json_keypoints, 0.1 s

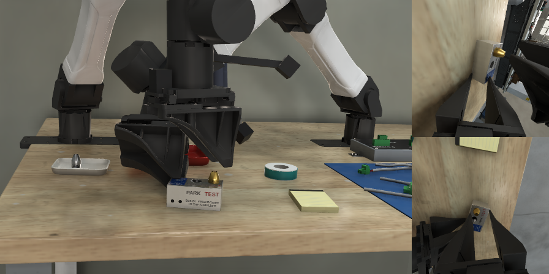R 456 -98 68, 4 4 -100, 97 23 5, 32. L 418 -148 24, 81 -21 -55, 52 -18 84, 30. Camera 1105 -252 226, -96 20 -20, 19 98 5
{"right": {"points": [450.5, -102.4, 187.6, 430.2, -103.7, 66.5, 481.2, -91.8, 69.2]}, "left": {"points": [320.9, -123.4, 90.1, 431.2, -152.6, 45.1, 405.1, -143.8, 3.3]}}

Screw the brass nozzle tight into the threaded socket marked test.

{"right": {"points": [452.4, -101.3, 225.1, 437.1, -101.6, 103.2, 487.2, -87.5, 108.1]}, "left": {"points": [318.0, -121.2, 98.8, 428.1, -150.7, 53.8, 401.9, -141.7, 11.9]}}
